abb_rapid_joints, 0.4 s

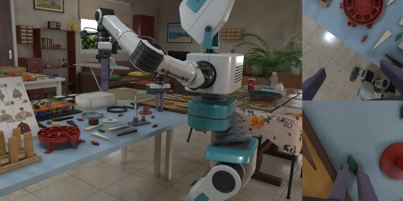R joints 88 57 -94 95 89 -84 -97, 482 -317 19, 0 0 -100, 69 72 0, 20. L joints 145 74 -114 102 -69 115 -117, 360 420 271, 0 0 -100, 56 -83 0, 128. Torso joints 289. Base. Camera -293 1272 427, 46 -87 -20, -88 -47 3
T_ROB_R: MoveAbsJ [88.5,56.6,-94.5,95.3,88.7,-84.4,-97.3], vmax, fine, tool0;
T_ROB_R: g_MoveTo 19.6;
T_ROB_L: MoveAbsJ [145.4,73.9,-114.4,101.5,-69.4,115.3,-116.6], vmax, fine, tool0;
T_ROB_L: g_MoveTo 128.0;
Set_torso [289.4];
Set_base [0.0,0.0,0.0];

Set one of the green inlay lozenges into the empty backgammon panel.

T_ROB_R: MoveAbsJ [93.3,57.6,-91.0,94.5,92.0,-91.7,-101.2], vmax, fine, tool0;
T_ROB_R: g_MoveTo 9.6;
